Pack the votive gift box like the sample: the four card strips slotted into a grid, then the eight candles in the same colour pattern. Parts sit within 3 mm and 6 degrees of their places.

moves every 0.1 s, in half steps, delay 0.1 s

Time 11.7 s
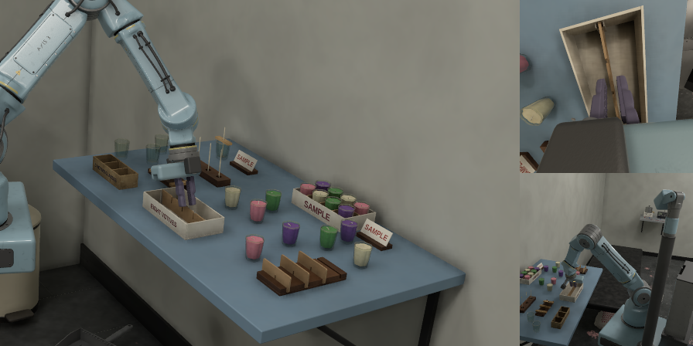C521 R485693696523592468418500443014e418590727

R549458459505500502500
R574486438506500506500
R584502430506500506500
R582504431508500504500
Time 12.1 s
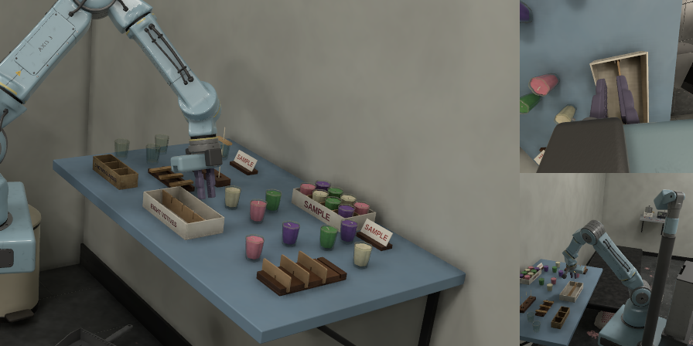C521 R497686686520594471418500443014e423587718

R584504430508500504500
R584504430508500506500
R584502430508500506500
R585502428508500504500
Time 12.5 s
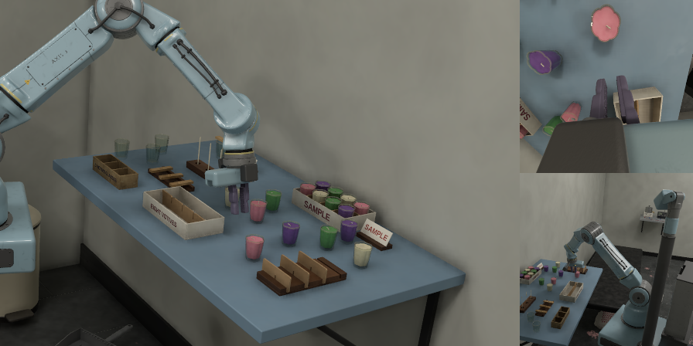C521 R516686672516596476418499443014e439593705

R584504430508500504500
R584504432508500504500
R579504434508502504500
R572502441508500504500
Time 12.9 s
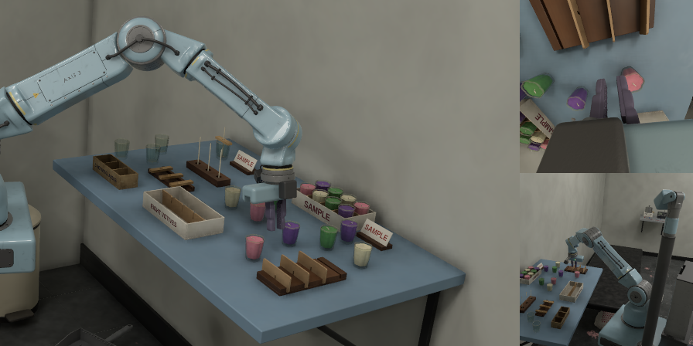C521 R534687657512598481418499443014e454605690

R562502448507500502500
R554502454505500502500
R546502463503500503500
R540506469504500501500
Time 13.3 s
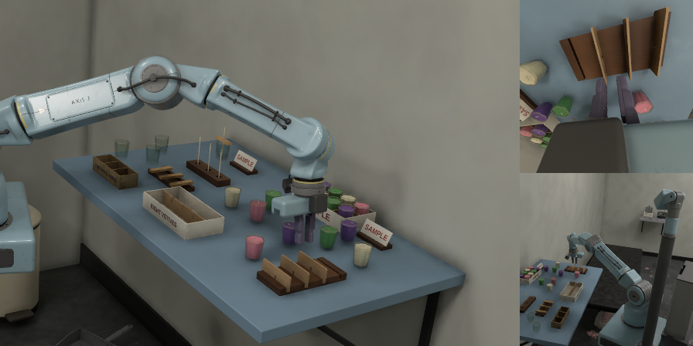C521 R547687646509599486417499444014e464621676

R531516474
R523520481502500499500
R513518493
R504510499
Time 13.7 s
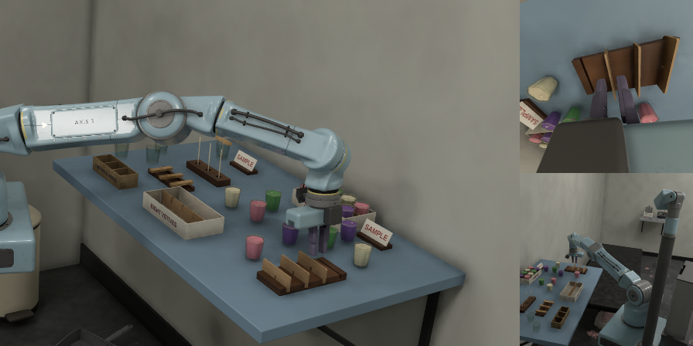C521 R553691641508599487417500444014e469636666

hold
R500500500
hold
R500500500
hold
